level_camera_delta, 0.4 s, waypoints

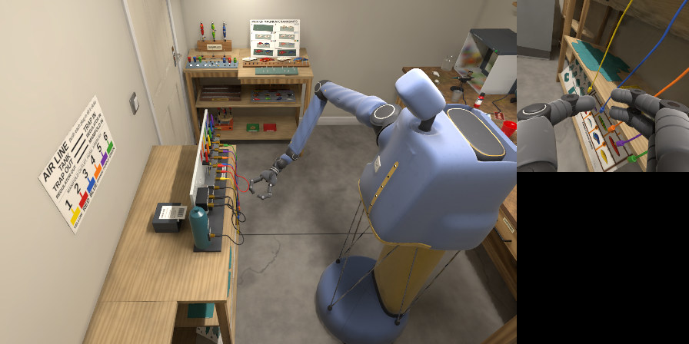R -21 1451 1336, -61 33 -72, -79 -36 50, 21, tips 0 -22 158, 15 21 160, -15 21 160. Base. Camera 2076, 0 69 73, 100 0 0

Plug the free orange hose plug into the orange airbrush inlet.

R480586549478544506501t500499500i500501500m500500500 B500500500
